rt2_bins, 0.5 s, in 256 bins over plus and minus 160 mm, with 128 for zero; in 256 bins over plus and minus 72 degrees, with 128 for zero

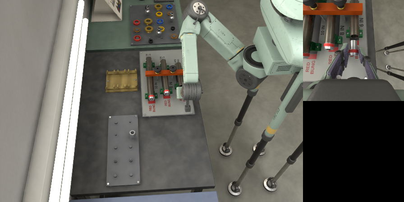R 517 -31 52, 0 -60 -80, -100 0 -1, 28. Base. Camera 717 838 1165, -3 -60 -80, -100 6 -1

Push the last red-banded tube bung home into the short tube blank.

0 127 123 127 127 129 128 255 128 128 128
